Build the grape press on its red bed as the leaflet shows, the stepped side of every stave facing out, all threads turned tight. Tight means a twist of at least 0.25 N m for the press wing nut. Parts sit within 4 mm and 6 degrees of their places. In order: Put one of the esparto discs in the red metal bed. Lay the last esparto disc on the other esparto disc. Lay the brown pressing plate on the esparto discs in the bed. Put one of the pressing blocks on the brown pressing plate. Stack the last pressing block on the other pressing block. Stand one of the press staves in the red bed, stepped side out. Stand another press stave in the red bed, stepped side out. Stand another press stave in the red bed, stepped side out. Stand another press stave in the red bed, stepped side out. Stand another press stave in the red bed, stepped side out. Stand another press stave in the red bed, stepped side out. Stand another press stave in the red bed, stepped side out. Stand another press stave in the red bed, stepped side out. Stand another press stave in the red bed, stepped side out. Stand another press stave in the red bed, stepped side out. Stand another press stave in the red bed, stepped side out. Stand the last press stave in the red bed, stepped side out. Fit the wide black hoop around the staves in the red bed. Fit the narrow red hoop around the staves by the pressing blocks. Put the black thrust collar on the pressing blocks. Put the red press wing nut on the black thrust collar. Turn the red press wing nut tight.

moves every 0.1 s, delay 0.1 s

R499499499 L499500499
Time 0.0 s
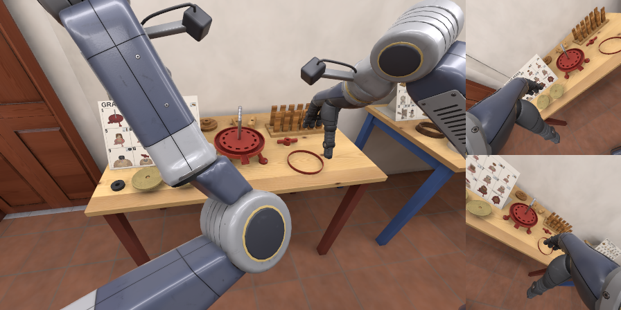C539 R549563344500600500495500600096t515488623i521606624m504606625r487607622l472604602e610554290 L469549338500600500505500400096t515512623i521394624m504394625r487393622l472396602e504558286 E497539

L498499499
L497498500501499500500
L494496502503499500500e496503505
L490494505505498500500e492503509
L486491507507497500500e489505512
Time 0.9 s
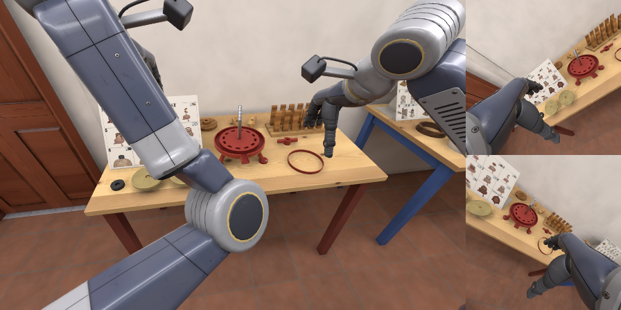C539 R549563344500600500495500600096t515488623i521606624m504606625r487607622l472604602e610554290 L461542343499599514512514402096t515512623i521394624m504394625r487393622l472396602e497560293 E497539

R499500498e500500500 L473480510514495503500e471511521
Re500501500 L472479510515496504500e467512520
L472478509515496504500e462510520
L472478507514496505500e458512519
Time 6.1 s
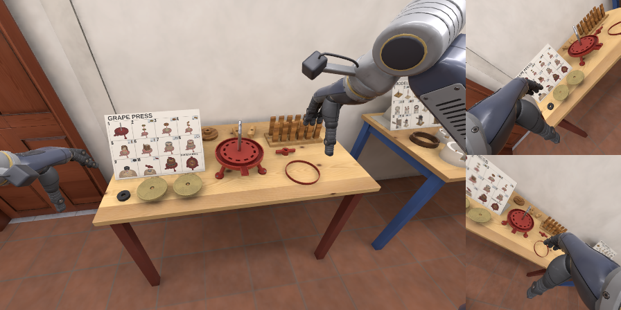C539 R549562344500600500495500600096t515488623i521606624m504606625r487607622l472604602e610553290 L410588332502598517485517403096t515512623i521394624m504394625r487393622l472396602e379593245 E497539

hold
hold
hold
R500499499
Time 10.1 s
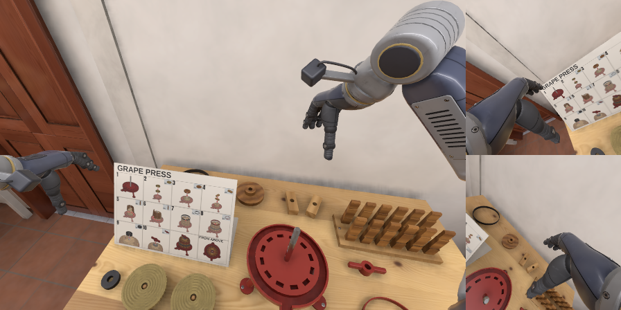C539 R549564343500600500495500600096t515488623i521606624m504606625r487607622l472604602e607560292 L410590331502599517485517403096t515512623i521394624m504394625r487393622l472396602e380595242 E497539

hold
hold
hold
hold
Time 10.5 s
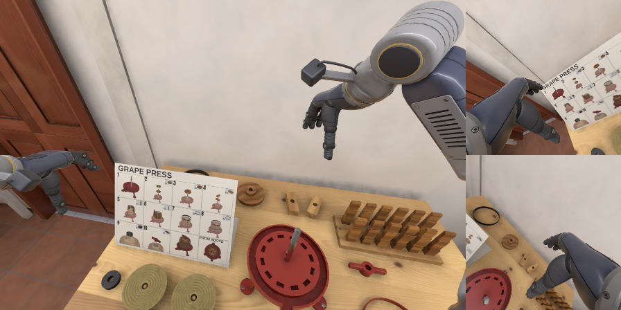C539 R549564344500600500495500600096t515488623i521606624m504606625r487607622l472604602e608560294 L410590332502598517486517403096t515512623i521394624m504394625r487393622l472396602e380595244 E497539

hold
E499512
E498539
E496569
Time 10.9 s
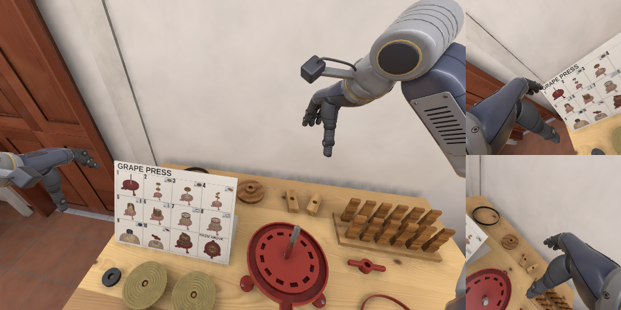C541 R549563344500600500495500600096t515488623i521606624m504606625r487607622l472604602e607560294 L410589332502599517486517403096t515512623i521394624m504394625r487393622l472396602e380594244 E496541

E495588
E495586
E496562
hold
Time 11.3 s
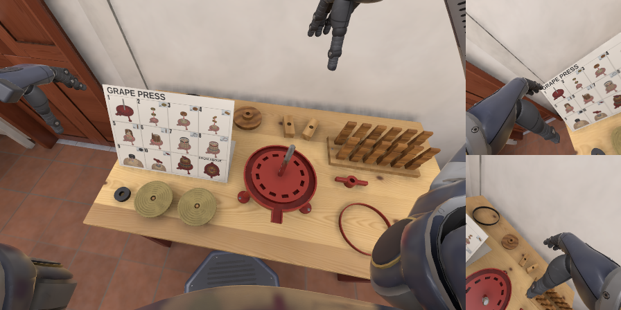C561 R547557350500600500493500600096t515488623i521606624m504606625r487607622l472604602e606553301 L408583335502598517487517402096t515512623i521394624m504394625r487393622l472396602e380587247 E495561

hold
hold
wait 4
Lt500502500i500497499m500499500
Lt500508496i500490495m500494497r500497499l500499499
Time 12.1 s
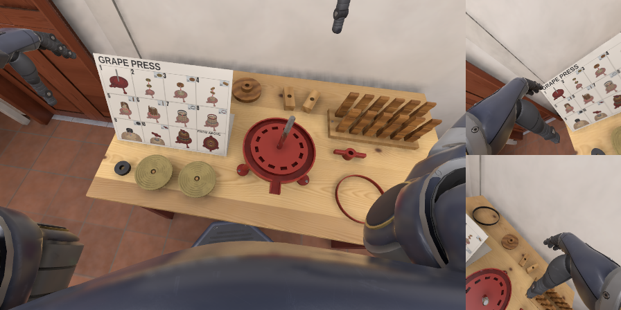C565 R546555352500600500492500600096t515488623i521606624m504606625r487607622l472604602e606552303 L408581336502599517488517402096t515512623i521394624m504394625r487393622l472396602e380586248 E495565

Lt500516491i500483489m500487492r500492495l499494496
Lt503519487i500480485m500480486r500482488l498487490
Lt500516488i500485488m500486489r500481486l498484486
Lt500509492i500492492m500491492l498486486
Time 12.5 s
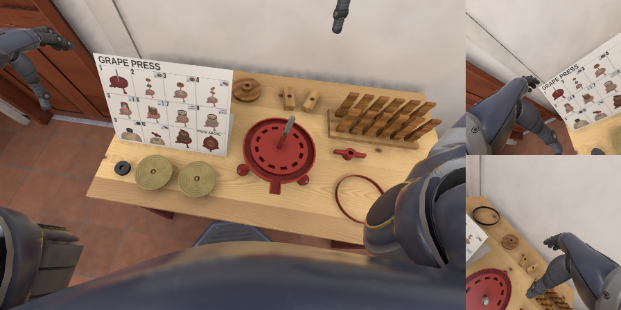C565 R546555352500600500492500600096t515488623i521606624m504606625r487607622l472604602e606552303 L408581336502599517488517402096t517531612i521375612m504377614r487380613l471387596e380586248 E495565

Lt497504496m500495495r500493494l499491490
hold
Lt500500499m500498499r500499499l499496496
R507505498501499500500e510501490 L504508495499503499500
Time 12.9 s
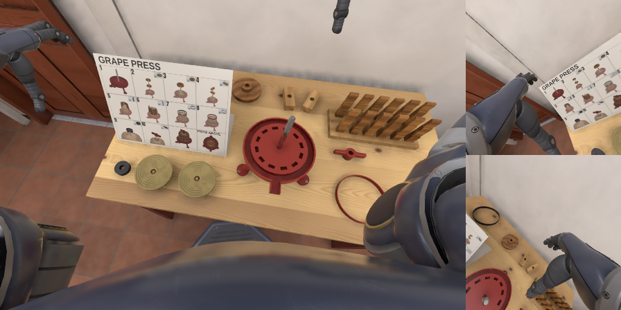C565 R546555352500600500492500600096t515488623i521606624m504606625r487607622l472604602e606552303 L408581336502598517488517402096t514536606i521371607m504370608r487369605l470378587e380586248 E495565

R517513498503497500500e521502476 L509519491497507497500t501499501i500501501m500501501l500499498
R526520497504495501500 L513530487495512496500t500498502
R532525497505494502500e523533466 L516537484494515495500t500500501r500501501
R535528498506494502500e520539462 L518541484494516494500t500499501l500500501
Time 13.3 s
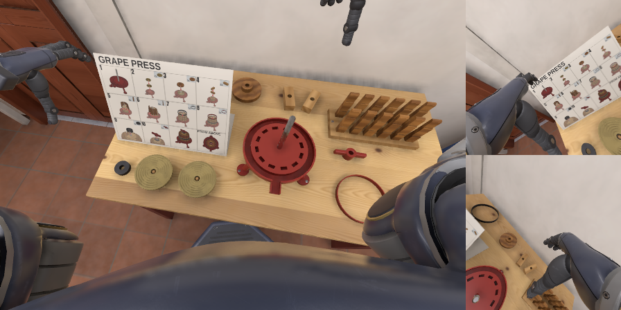C565 R554562351499600504487496599096t515488623i521606624m504606625r487607622l472604602e613555294 L412592332508599511475513404096t515535607i521371608m504371609r487370605l470376584e383592245 E495565

R536529498506493501500 L518542484494516494500l500499500
R535529498505493501500 L518542483493516494500t500498501r500501501l500501502
R533528498505494501500 L517542483493516495500t500499500r500501501l500501501e516517491
R528523498505495501500 L517542483493516495500t500498501r500502501l501501501e515514492
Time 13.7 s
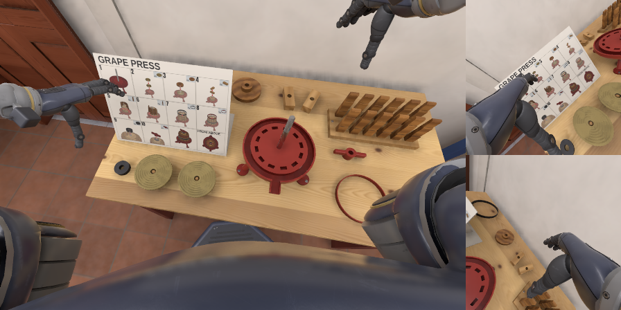C565 R569575351496599512477487597096t515488623i521606624m504606625r487607622l472604602e619574277 L420610324519598497453507412096t515534608i521371608m504371609r487371606l470377585e390603240 E495565

R522518497504496500500 L517542484493515494500t500501500m500500501l501501501e514514495
R513511498 L518543484493516494500t500499501i500501501m500501500r500501501e513514497
R504503499501499500500 L517543484493516494500t500501500i500500501m500501501e512512499
L517542484494516494500t500498501i500501500r500501501l500499499e512510501
